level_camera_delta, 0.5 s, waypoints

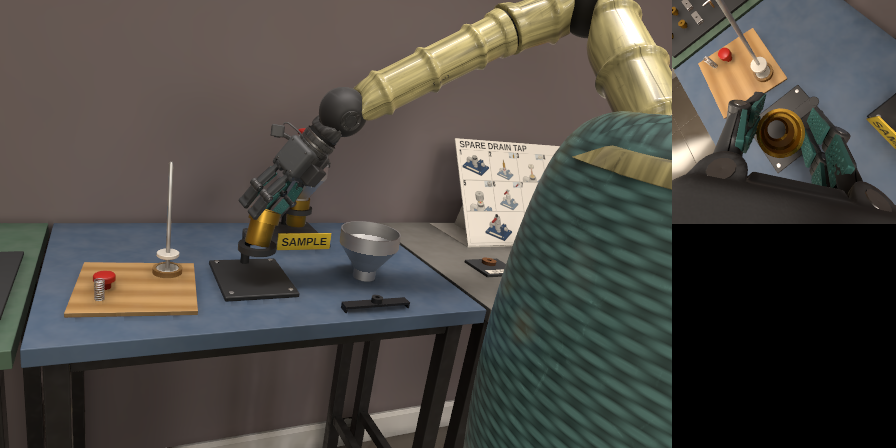R -101 284 949, -55 84 2, 47 29 83, 57. Camera 1215, 4 30 95, 99 -13 0

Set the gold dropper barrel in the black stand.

R501504502503500497490
